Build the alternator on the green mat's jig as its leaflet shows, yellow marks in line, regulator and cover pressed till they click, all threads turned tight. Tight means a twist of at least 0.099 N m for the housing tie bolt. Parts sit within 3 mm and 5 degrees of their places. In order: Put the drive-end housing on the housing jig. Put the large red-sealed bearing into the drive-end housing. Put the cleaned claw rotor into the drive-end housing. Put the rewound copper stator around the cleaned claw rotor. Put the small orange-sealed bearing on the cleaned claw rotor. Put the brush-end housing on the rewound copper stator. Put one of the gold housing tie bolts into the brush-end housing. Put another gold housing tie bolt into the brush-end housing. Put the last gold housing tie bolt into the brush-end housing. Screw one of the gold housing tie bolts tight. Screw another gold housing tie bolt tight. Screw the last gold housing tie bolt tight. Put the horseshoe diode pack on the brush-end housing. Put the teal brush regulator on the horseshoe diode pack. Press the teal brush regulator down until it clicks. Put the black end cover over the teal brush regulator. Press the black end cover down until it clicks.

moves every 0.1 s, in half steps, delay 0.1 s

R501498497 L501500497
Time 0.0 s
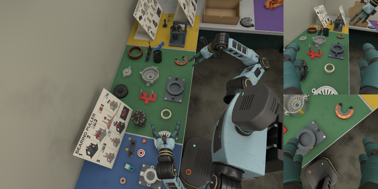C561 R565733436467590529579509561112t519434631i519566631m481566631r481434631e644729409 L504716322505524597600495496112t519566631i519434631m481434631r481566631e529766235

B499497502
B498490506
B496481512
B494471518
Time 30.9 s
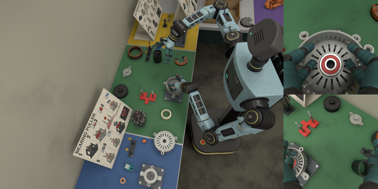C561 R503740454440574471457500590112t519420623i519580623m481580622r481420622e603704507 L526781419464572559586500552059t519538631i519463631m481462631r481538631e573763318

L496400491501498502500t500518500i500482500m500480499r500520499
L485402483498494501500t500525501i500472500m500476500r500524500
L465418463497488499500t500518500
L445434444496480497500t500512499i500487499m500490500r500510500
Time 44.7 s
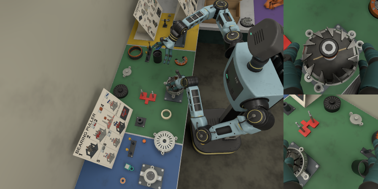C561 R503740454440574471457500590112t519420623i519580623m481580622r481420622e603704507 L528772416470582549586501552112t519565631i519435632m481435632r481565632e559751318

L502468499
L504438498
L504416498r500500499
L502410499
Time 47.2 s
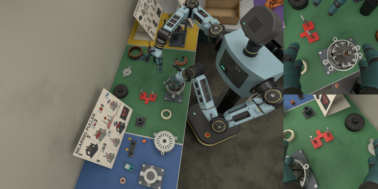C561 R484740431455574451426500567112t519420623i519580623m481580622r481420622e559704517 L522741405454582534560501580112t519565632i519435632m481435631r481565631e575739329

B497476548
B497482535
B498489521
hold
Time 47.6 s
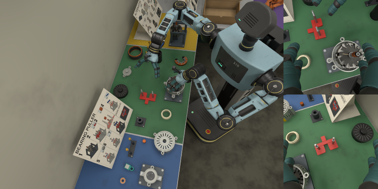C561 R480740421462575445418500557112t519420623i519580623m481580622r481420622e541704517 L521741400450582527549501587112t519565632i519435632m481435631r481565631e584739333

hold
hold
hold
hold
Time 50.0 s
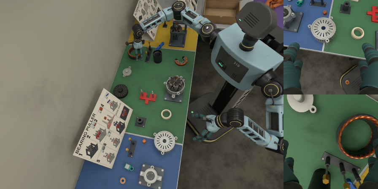C561 R458773494485599496480501598112t519420623i519580623m481580622r481420622e540705517 L547740322435576505507500600112t519565632i519435632m481435631r481565631e641742301

R467548608507534477500 L542500374499478503500e576480502
R480534576506524484500 L543500376499480503500e563486508
L541498381497480504500e549492510
R499504512 L533498416
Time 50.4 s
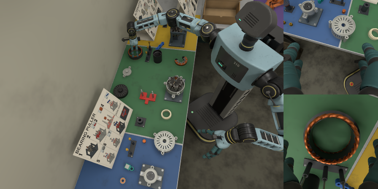C561 R453781511498600499497501600112t519420623i519580623m481580622r481420622e530712509 L554740300434575497495499600112t519565632i519435632m481435631r481565631e655738301

L521498455498492501500
hold
L503500496
hold
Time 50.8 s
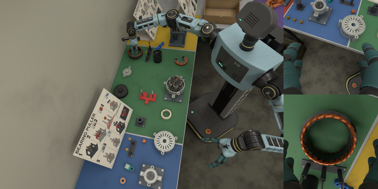C561 R453781512499600500498500600112t519420623i519580623m481580622r481420622e529712507 L557740292433574494491500600112t519565632i519435632m481435631r481565631e659738302

hold
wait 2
R504496500
L503500501
hold
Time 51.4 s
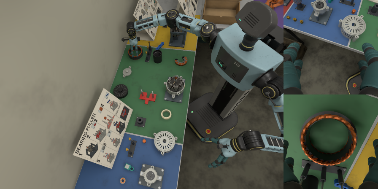C561 R453781512498600501498499600112t519420623i519580623m481580622r481420622e529712507 L557740292433574493490500600112t519565632i519435632m481435631r481565631e659738302

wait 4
Lt499501499i500499499r500501500
Lm500499500
hold
Lt500501500i500499500
hold
hold
R502498499
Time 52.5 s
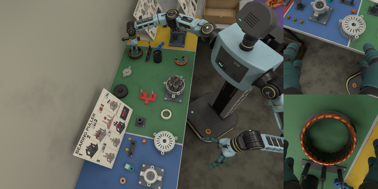C561 R453781512498600500498499600112t519420623i519580623m481580622r481420622e529712508 L557740292433574493490500600112t518566631i519434631m481434631r481566631e659738302

R501502497
R498506496498502501500
R497514495
R497520495
R497526495
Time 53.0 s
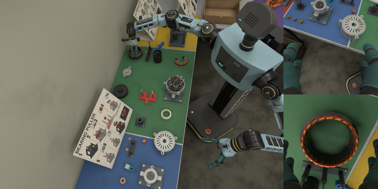C561 R452783511498600500499500600112t519420623i519580623m481580622r481420622e529713507 L557740292433574493490500600112t518566631i519434631m481434631r481566631e659738302

R500532496
R501532497
R503526501
R503518501
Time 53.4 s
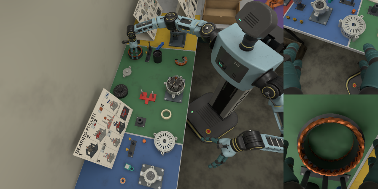C561 R452789510498600500499500600112t519420623i519580623m481580622r481420622e527715505 L557740292433574493490500600112t518566631i519434631m481434631r481566631e659738302

hold
hold
hold
Rt500513508i500487508m500489507r500513508
hold
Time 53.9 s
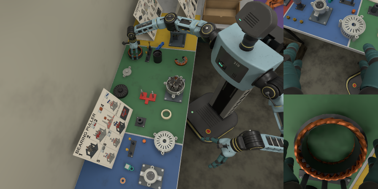C561 R452790511498600500499500600112t519420623i519580623m481580622r481420622e527716504 L557740292433574493490500600112t518566631i519434631m481434631r481566631e659738302

Rt500513507i500487507m500489507r500513507
Rt500507502i500492503m500490505r500507503
Rt500505502i500492503m500495502r500507503
Rt500517505i500474507m500478506r500525507
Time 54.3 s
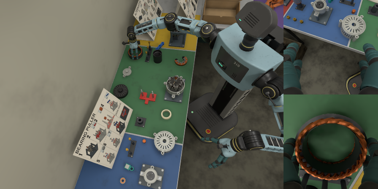C561 R452790510498600500499500600112t519431629i519571628m481571629r481430629e527716504 L557740292433574493490500600112t518566631i519434631m481434631r481566631e659738302

Rt500529507i500456507m500460507r500543507
Rt500534506i500449505m500453505r500550505
R503498501m500454505
R503496501 L503500501
R503490501
R503480501i500449505
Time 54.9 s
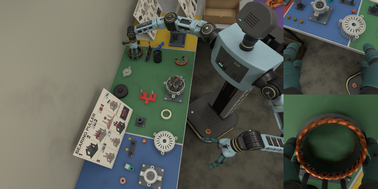C561 R452790510498600500499500600112t520433630i519569629m481569629r481432630e527716504 L557740292433574493490500600112t518566631i519434631m481434631r481566631e659738302

R503476501
hold
hold
hold
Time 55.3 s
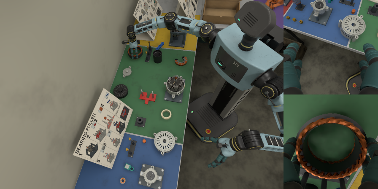C561 R452789511498600500499500600112t520434630i519569629m481569629r481433630e527715505 L556740292434574493490500600112t518566631i519434631m481434631r481566631e659738302

R504482498
hold
hold
R507478497t498536505i501441503m501447504r501554503 Lt500494500i500506500m500507500r500493500
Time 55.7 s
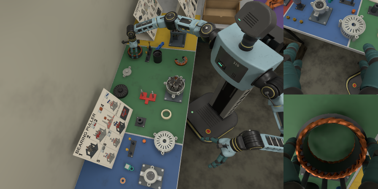C561 R451788511498600500499500600112t520434630i519569629m481569629r481433630e528715505 L556740292434574493490500600112t518566631i519434631m481434631r481566631e659738302

R508470494t498540505i501436501m501442502r501559501 Lt500487500i500512500m500513500r500487500
R510458493t499541504i501435500m501441501r501560500 Lt500488500i500512500m500512500r500487500
R511450490500502500500t499541504i501435500m501440501r501560500 Lt500488500i500511500m500512500r500488500
R514438487500504500500i501435500m501440501r501560500 Lt500488499i500511500m500512500r500488499
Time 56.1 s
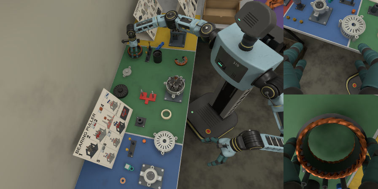C561 R452785510498600500499500600112t520434630i519569629m481569629r481433630e529713507 L556740292434574493490500600095t518555631i519444631m481444631r481555631e659738302

R517430481i501435500m501440501r501560500 Lt500488493i500511497m500512495r500488493
R523420474500506500500 Lt500487486i500511491m500512488r500487487
R529412468500508500500 Lt500485483i500514485m500517482r500484483
R535406461500510500500 Lt500488488i500515484m500514485r500487487
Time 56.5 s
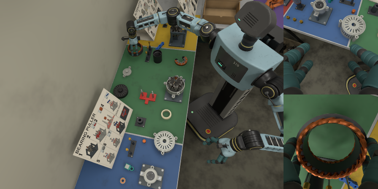C561 R454775507498600500502500600112t520434630i519569629m481569629r481433630e532710510 L556740292434574493490500600066t518539624i519457629m481459627r481541625e659738302

R539404455498510501500 Lt500494494i500512488m500505494r500495494
R544410448498510501500 Lt500498498i500505494m500503496r500497496
R548418442498512501500 Lt500498499i500501500m500503499r500497499
R557434433499514498500 Lt500493497i500509498m500512494r500488495
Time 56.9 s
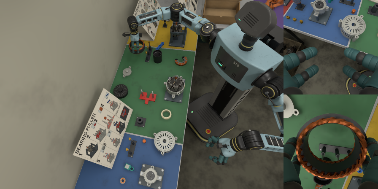C561 R460760500498600500508500600112t520434630i519569629m481569629r481433630e537705515 L556740292434574493490500600040t519528612i519472613m481470614r481529614e659738302

R562448426499518498500i501435500m501440501r501560500 Lt500498499i500504498m500503499r500496499
R568458419499518498500i501434500m501440501r501559500 Lt500502500i500500498m500498499r500502499
R571464416499518498500i501434500m501440501r501559500 Lm500495501r500505501
R573466415497518499500i501435500m501440501r501559500 Li500497500
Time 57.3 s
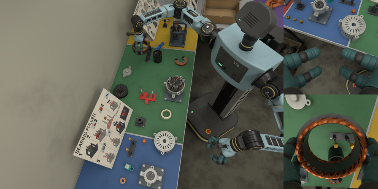C561 R469751489498600501518500598112t520434630i519569629m481569629r481433630e541703518 L556740292434574493490500600033t519525611i519476612m481476611r481524611e659738302

R573466415497520499500i501435500m501440501r501559500
R573466415497520499500t498541504i501434500m501440501r501559500
R573466415499520498500i501434500m501440501r502559500
R570466414499518498500i502434500m502441501r502559500
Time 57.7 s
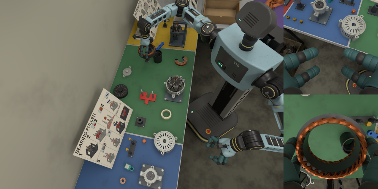C561 R481747474498600500530500596112t520434630i519569629m481569629r481433630e544702520 L556740292434574493490500600038t519527611i519473612m481473612r481527612e659738302

R572466413499518498500i502434500m502441501r502559500
R570466414500518500500i502434500m502441501r502559500
R573466415499518498500i502434500m502440501r502559500
R573466415497518499500i502434500m502441501r502559500
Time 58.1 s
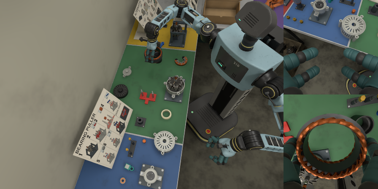C561 R493743460498600501541500591112t520434630i519569629m481569629r481433630e541702518 L556740292434574493490500600038t519527611i519473612m481473612r481527612e659738302

R573466415497518499500i502434500m502441502r502559501
R573466415499520498500i502434500m502441501r502559500
R571466416499520498500i502434500m502441501r502559500e442508448 Le502500499
R570468414499518498500i502434500m502441502r502559501e440504440
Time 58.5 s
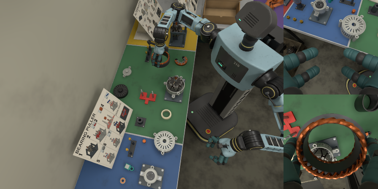C561 R505738445498600501551501586112t520434630i519569629m481569629r481433630e534704513 L557740292434574493490500600038t519527611i519473612m481473612r481527612e659738302

R570472414500518500500i502434500m502441502r502559501e440504433
R573478415500518500500i502434500m502441502r502558501e438504425
R571486416499518498500i502434500m502441502r502558501e441502417
R566500425499516498500i502434499m502440501r502558500e451498424
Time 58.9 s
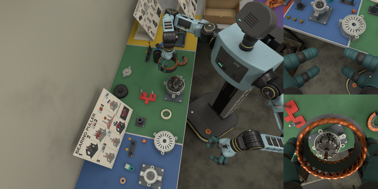C561 R516734431497600501562501579112t520434630i519569629m481569629r481433630e524705501 L557740292434574493490500600038t519527611i519473612m481473612r481527612e659738302

R558514435499514498500i502434499m502440501r502558500e465494439 Le499500498
R543536451497510499500i502434499m502441501r502558500e478500457
R531552468497506499500i502433500m502441502r502558501e490508478
R518562483i502433499m502440501r502558500
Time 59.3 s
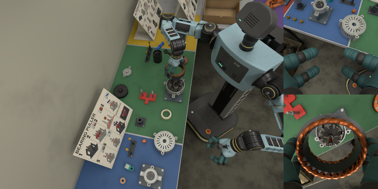C561 R526737419498600501569501573112t520434630i519569629m481569629r481433630e517705490 L557740292434574493490500600038t519527611i519473612m481473612r481527612e659738302

R510564493i502433499m502440501r502558500
R506558499i502433499m502441501r502558500
R504548500500500500500i502433499m502441501r502558500
R504536500i502433499m502441501r502558501
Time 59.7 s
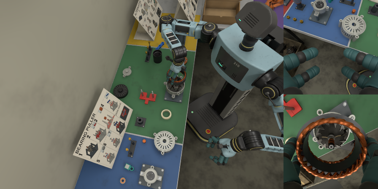C561 R528749416498600501570501572112t520434630i519569629m481569629r481433630e517708490 L557740292433574493490500600038t519527611i519473612m481473612r481527612e659738302

R504524500i502433499m502441501r502558501
R504510500i502433499m502441501r502558501
Ri502433499m502441501r502558501
Rt498541504i502433499m502441501r503558501
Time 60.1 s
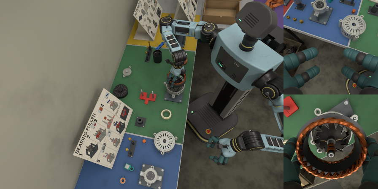C561 R528756416498600501570501572112t520434630i519569629m481569629r481433630e517711491 L557740292433574493490500600038t519527611i519473612m481473612r481527612e659738302

Ri502433499m503441501r503558501
Ri502433499m503441501r503558501
Ri503433499m503441501r503557501
Ri503433499m503441501r503557501
Ri503433499m503441501r503557501
R502494504i503432499m503441501r503557501 L504498503
Ri503432499m503441501r503557501
Ri503432499m503441501r503557501
Ri503432499m503441501r503557501
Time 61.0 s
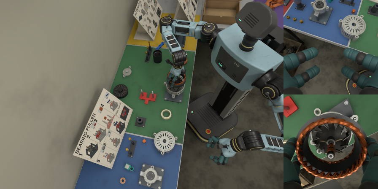C561 R528756417498600501570501572112t519434630i519569629m481569629r481433630e517711491 L557740292433574493490500600038t519527611i519473612m481473612r481527612e659738302

Ri503432499m503441501r503557501 L503498501
Ri503432499m503441501r503557501
Ri503432499m503441501r503557501
R501494502i503432499m503441501r503557501
R501498502i503432499m503441501r503557501
R498502501i503432499m503441501r503557501
R498506501i503432499m503441501r503557501
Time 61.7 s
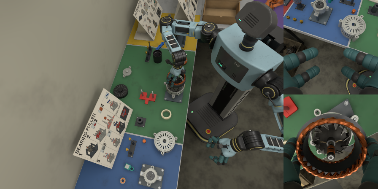C561 R528757417498600501570501572112t519434630i519569629m481569629r481433630e518711491 L557740292433574493490500600038t519527611i519473612m481473612r481527612e659738302

R501506502i503432499m503441501r503557501
R503506501t497541504i503432499m503441501r503557501
R503504501i503432499m503441501r503557501
R503504501i503432499m503441501r503557501
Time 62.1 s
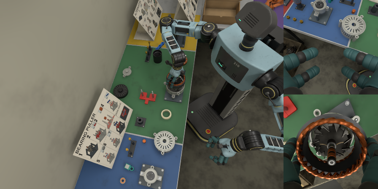C561 R527759417498600501570501572112t519434630i519569629m481569629r481433630e518712491 L557740292433574493490500600038t519527611i519473612m481473612r481527612e659738302

R503504501i503432499m503441502r503556501
R503506501i503432499m503441502r503556501
R503506501i503431498m503441501r503556501
R503506501i503431498m503441501r503556501
